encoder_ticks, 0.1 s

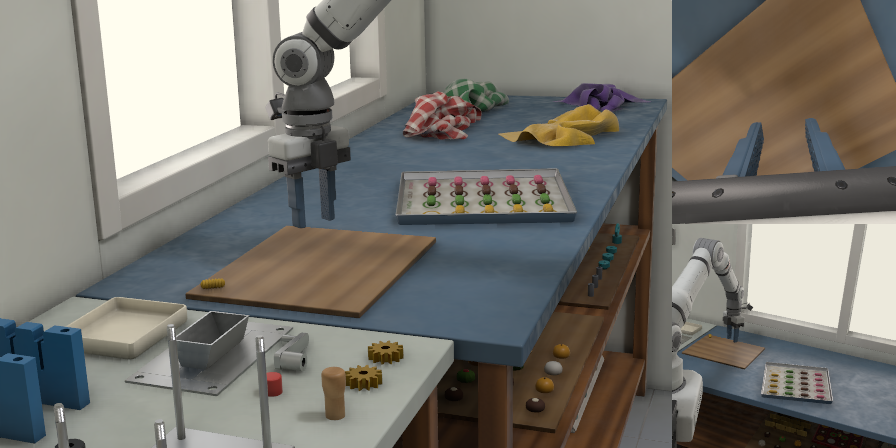R joints 19 53 81 0 46 33, 656 -210 71, -1 0 -100, -79 -62 1, 41. Torso joints 543. Base. Camera 609 1238 490, 1 -96 -29, -100 0 -5
2268,2648,2974,2044,2573,2423,41,543,0,0,2048

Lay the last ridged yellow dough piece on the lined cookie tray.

2221,2691,2883,2047,2617,2564,41,543,0,0,2048
